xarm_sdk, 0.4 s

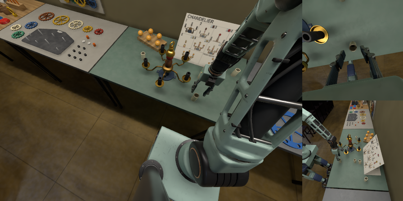R 407 39 109, 0 1 -100, 7 -100 -1, 60. Base. Camera -24 161 683, 40 18 -90, 42 -91 0
arm.set_servo_cartesian([406.9, 39.5, 108.7, -179.6, -0.2, 3.8])
arm.set_gripper_position(367)
base.move(0.0, 0.0, 0.0)

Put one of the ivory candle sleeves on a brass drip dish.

arm.set_servo_cartesian([406.8, 38.2, 61.4, -180.2, 0.1, 3.8])
